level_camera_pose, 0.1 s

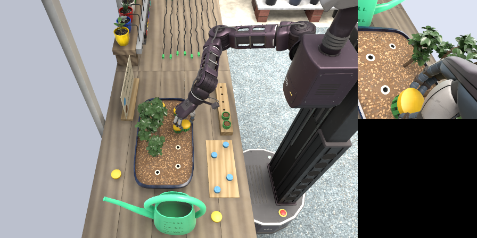R 21 887 635, 1 100 0, -88 1 -48, 35, tips 14 14 105, 20 60 105, 5 62 105, -9 36 47, -18 35 42. Base. Camera 1060, 0 80 60, 100 1 0
R505722409501600500412501452035t500500500i500500500m500500500r500500500l500500500 B500500500

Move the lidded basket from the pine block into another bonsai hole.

R501724402500600500406500465020t500518496i499491498m500491498
